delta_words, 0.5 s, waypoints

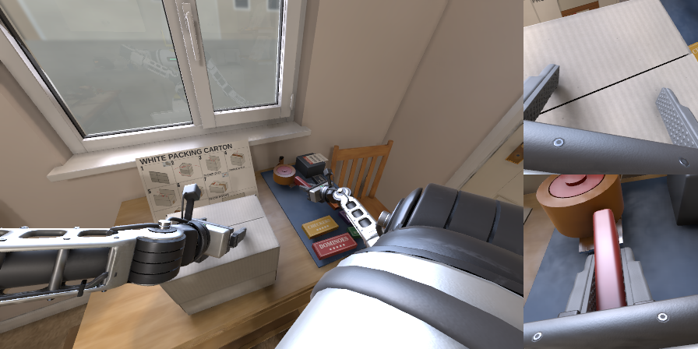R 197 538 598, -47 43 77, 86 -1 52, 22. L -100 373 264, 19 70 69, 96 0 -27, 100. Base. Head -42 38. Camera 602, 0 62 79, 100 0 0

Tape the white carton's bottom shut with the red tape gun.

R left 1 up 25 away 1 tipaway 1 tipleft 1 close 21 L down 7 near 2 tipnear 1 B500500500
